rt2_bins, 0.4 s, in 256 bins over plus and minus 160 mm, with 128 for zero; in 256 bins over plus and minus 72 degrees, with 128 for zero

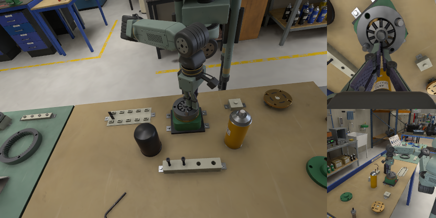R 611 -10 135, 0 0 -100, -91 42 0, 3. Base. Camera 1030 45 600, -61 -26 -75, -22 96 -15

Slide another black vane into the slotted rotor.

0 128 127 120 128 128 128 255 128 128 128
